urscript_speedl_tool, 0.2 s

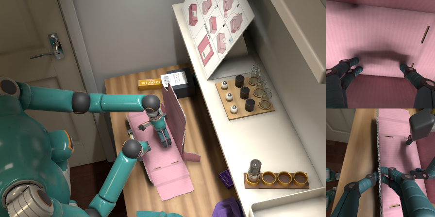R -190 1547 998, 2 85 52, 93 -21 31, 0, tips 0 -8 145, 12 6 146, -12 6 146. L -99 1576 1093, 13 99 4, -37 1 93, 87, tips 0 52 145, 12 -55 144, -12 -49 147. Base. Camera 1595, -5 79 62, 100 6 0

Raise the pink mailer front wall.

speedl(in_tool([-0.012, 0.002, 0.023, 0.14, 0.01, 0.06]), a=5) # right
rq_move(255) # right
set_thumb([0.000, 0.000, 0.000]) # right
set_index([0.000, 0.000, 0.000]) # right
set_middle([0.000, 0.000, 0.000]) # right
speedl(in_tool([-0.001, -0.001, -0.008, 0.00, 0.00, 0.00]), a=5) # left
rq_move(110) # left
set_thumb([0.000, -0.008, 0.001]) # left
set_index([0.000, 0.000, 0.000]) # left
set_middle([0.000, 0.005, 0.000]) # left
set_base([0.000, 0.000, 0.00])
